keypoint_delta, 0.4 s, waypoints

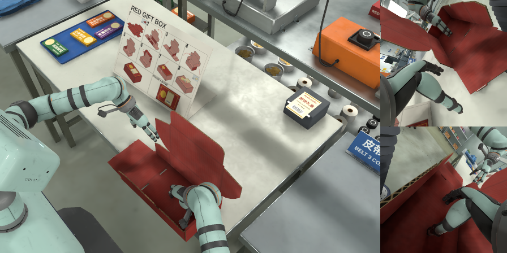R -41 1056 528, 2 100 4, -65 -2 76, 71, tips 12 -4 104, 17 81 106, 4 79 105. L -170 1014 787, 12 98 13, -80 2 60, 81, tips 13 11 103, 18 -89 104, 3 -89 105. Base. Camera 1870, -1 78 62, 100 1 0

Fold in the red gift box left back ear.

R501509500498499501503500494t501502500i500500500m500503500 L501508448499500499499500499t500500500i500501500m500500500 B500501499
